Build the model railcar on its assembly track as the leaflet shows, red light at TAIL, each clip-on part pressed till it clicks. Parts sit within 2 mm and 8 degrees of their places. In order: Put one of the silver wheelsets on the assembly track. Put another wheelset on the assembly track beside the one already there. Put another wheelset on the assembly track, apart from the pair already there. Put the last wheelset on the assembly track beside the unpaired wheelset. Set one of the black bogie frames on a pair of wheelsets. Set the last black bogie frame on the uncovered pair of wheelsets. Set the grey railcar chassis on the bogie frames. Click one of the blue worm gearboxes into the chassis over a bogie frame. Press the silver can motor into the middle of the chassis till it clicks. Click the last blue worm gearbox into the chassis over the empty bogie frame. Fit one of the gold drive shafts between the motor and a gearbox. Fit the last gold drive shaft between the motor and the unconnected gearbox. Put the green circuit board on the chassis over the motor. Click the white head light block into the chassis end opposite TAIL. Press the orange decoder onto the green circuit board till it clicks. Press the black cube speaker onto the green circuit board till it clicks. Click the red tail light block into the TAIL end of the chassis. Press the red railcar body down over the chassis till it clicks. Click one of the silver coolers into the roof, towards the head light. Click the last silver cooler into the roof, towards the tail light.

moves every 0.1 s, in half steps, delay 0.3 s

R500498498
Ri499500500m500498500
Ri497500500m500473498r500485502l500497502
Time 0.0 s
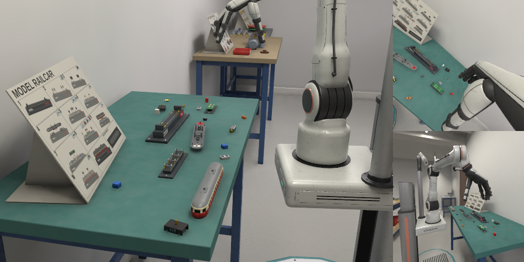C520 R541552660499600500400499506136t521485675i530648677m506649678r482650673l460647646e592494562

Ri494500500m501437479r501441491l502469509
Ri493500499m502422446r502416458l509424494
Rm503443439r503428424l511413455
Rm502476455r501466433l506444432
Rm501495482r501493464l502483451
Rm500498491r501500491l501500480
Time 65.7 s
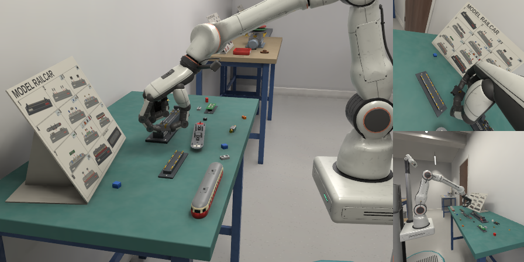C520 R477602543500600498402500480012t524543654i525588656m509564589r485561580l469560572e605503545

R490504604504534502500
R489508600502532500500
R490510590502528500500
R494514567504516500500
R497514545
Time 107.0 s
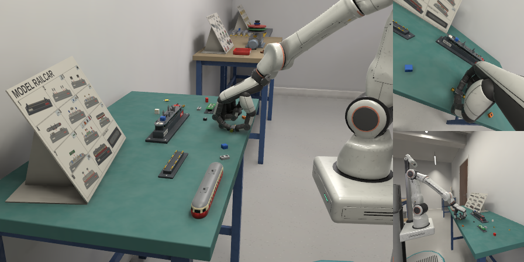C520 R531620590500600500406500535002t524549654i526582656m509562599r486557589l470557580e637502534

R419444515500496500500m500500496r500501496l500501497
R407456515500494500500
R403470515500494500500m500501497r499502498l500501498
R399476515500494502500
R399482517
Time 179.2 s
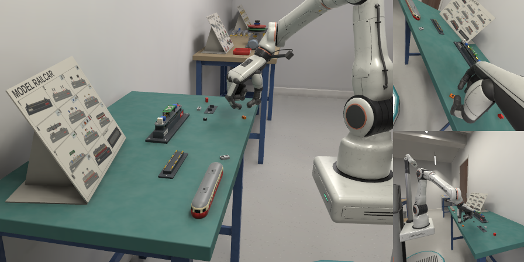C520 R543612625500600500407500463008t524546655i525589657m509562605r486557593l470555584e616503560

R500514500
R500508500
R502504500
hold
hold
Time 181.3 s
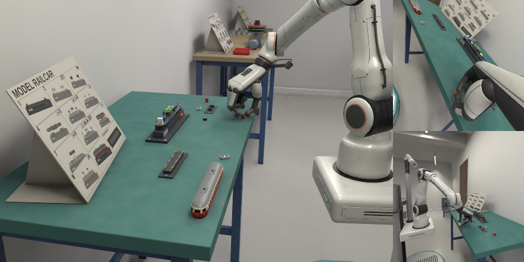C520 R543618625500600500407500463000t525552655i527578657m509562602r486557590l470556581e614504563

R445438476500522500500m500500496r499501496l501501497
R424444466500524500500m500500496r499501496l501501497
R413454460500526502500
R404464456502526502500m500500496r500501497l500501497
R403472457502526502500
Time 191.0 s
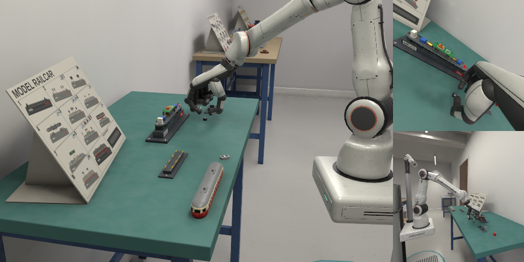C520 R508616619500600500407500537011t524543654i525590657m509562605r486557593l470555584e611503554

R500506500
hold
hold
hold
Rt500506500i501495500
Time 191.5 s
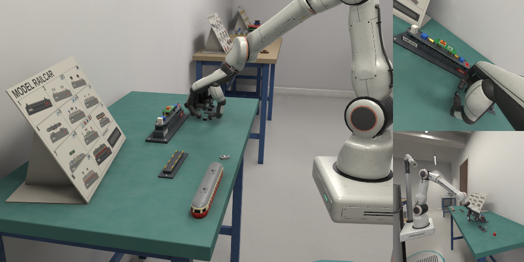C520 R508620619500600500407500537011t524543654i525590657m509562605r486557593l470555584e610503555

hold
Ri501495500
Rt500502500i500495500
Rt500501500i500495500
Rt500502500i500495500
Rt500503500i501495500
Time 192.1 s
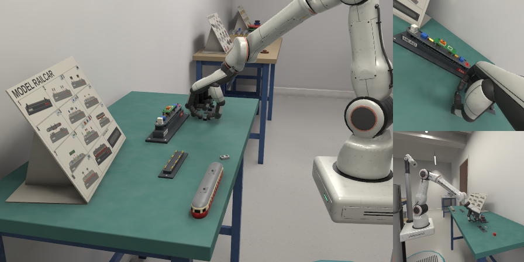C520 R508620619500600500407500537003t524549654i526585657m509562605r486557593l470555584e610503555

Rt500504500i501495500
Rt500504500i501494500
Rt500501499i500498498
Rt500503498i500496497m500500498r500500498l500501498
Rt501505496i501495495m500500495r500500496l501500496
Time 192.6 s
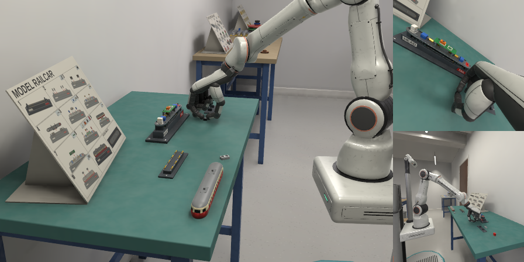C520 R508619619500600500407500537000t524551655i526579658m509562605r486557593l470555584e610503555

R502496498t501506497r500500496l501501496
R502490498t501507497i501494497m500500495r500500496l501501496
R498474498m500500496r500500496l501501496
R494454499500498500500m500500496r500500496
R483436490498496500500m500500496r500501496l500501497
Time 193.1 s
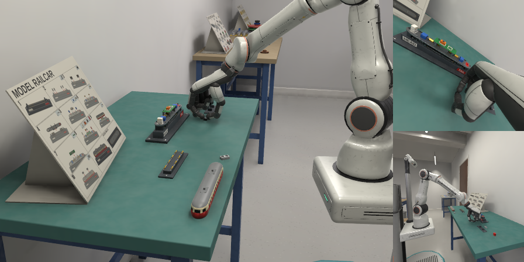C520 R508619619500600500407500537000t524551654i526578656m509562601r486557590l470556581e610503555

R461424478500494500500m500500496r500501496l500501497
R440428465500492500500m500500496r500501496l500501497
R420444455500492500500m500500496r499501496l500501497
R414462451500492500500
R412480452498492500500m500501497r499502498l500501498
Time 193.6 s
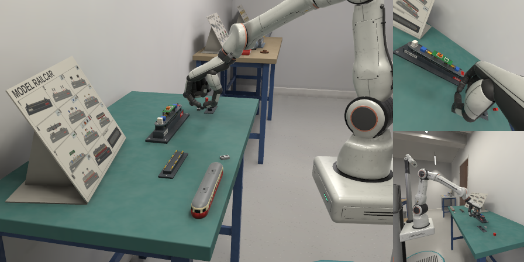C520 R504606617500600500406500535000t524551655i526578657m509562594r486558584l470558576e612502552

R427494458498494502500
R446506470498496502500
R470508483m500501500r500502499
R489504493
hold
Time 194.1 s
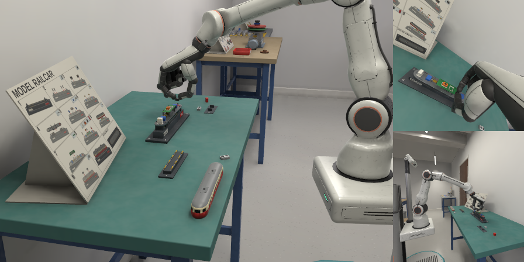C520 R482597605501600500404501528000t524551655i526578657m510563589r486559580l469559572e603504554

R504498500500500502500
hold
hold
hold
hold
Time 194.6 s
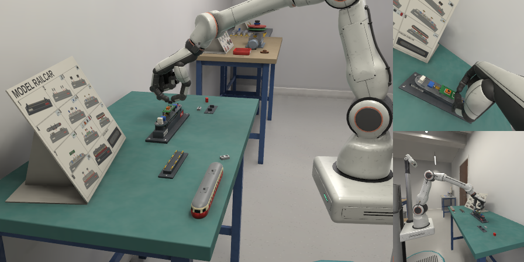C520 R478599602500600500404500527000t524551655i526578657m510564589r486561579l469559572e600505555

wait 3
R502504500
R502508502
R502512502
R502510500
R502508500
R502504500
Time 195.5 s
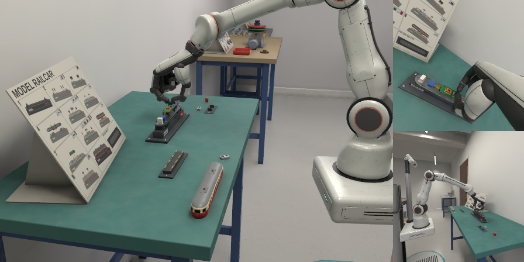C520 R478600603500600500404500527000t524551655i526578657m510564589r486561579l469559572e600505555

hold
hold
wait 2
R502500500t501509496i501492496m500500501r500500501l500500501
R502502500t502516492i503485492m500499502r500499502l501499502
R504504500t504523488i505479487
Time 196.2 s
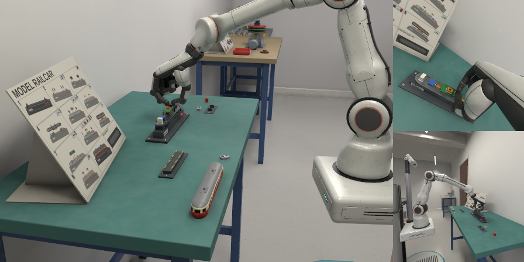C520 R478602603500600500404500527000t524551655i526578657m510564589r486561579l469559572e599506555

R504508500m499500500r499500500l501500500
R504512500t504523487i505478486m500501499r499501498l500501499
R506516497
R506520497m500500499
R506524497
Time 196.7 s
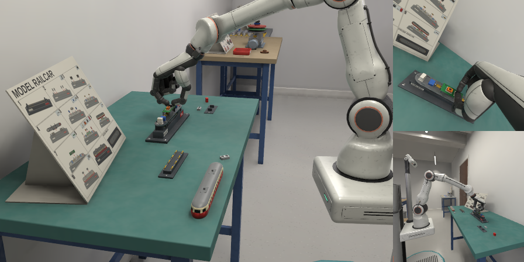C520 R478602603500600500404500527000t524551654i526579657m509563590r486560581l469559573e599506555

R506526499
hold
R506526499
hold
hold
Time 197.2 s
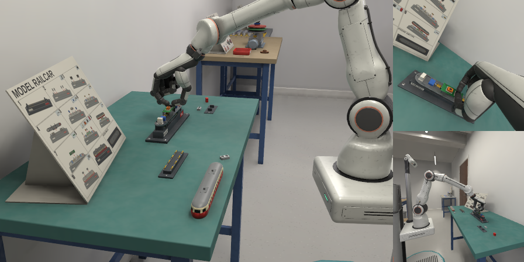C520 R478603603499600500404499527000t524551654i526579657m509564589r485561580l469559572e599505555

R504520498
R502512498
R502506498
R502504500
R502502500
R502500500t502518492i503483490
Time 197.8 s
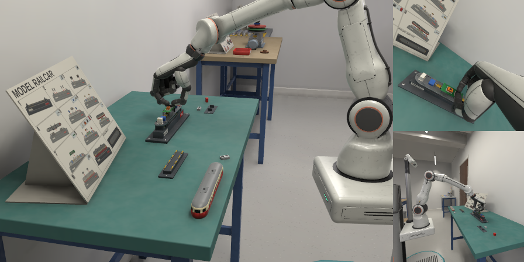C520 R478602603500600500404500527000t524551654i526579657m509564589r485561580l469559572e599506555

Rt501506497i501494497
Rt499499500i498501500
Rt498498499i493503500
Rt500497499i498503500
Rt500496500i499503500
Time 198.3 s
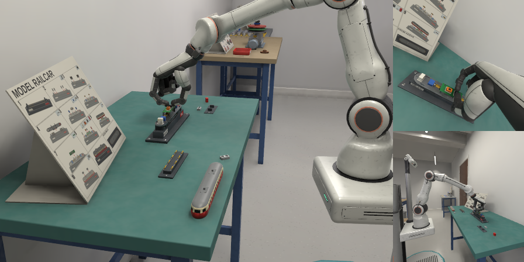C520 R478602603500600500404500528000t524551655i528578657m509564589r485561580l469559572e599506555

Rt500495500i498507500m500499502r500499502l500499502
Rt501498501i499506500m500499508r500498506l500500504
Rm500499508r500498505l501497507
Rm500500509r500498509l501499504
R502496502t500501500m500500508l502496505
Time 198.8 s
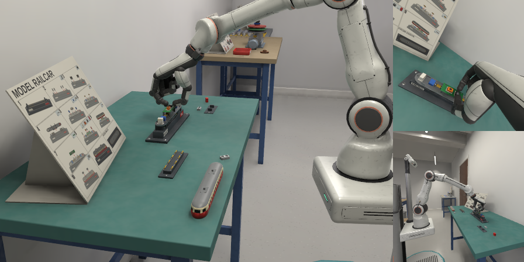C520 R478603603500600500404500527006t524546654i525584657m509563590r485560581l468559573e599506555

R510488517500506500500m500500507r500499507l501498504
R520480538500514500500t500498500i500502500m500499504r500500503l501498504
R529478559500526502500t500495500i499505500m500500502r500500502
R536484572500534500500i499504500r500500501l501501502
R541490578500536500500
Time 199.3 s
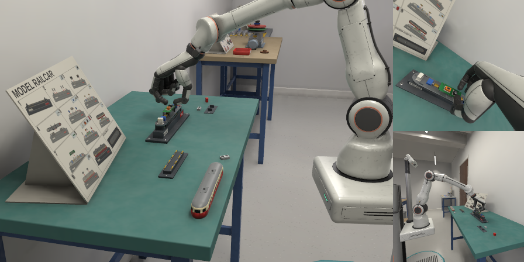C520 R479601605500600500405500530006t525547655i525587657m509562604r486557592l470555582e600506555

R539492580502536500500
R539496580502536498500l500500501
R539498582502538498500
R539498580502538500500
R539498580502536500500
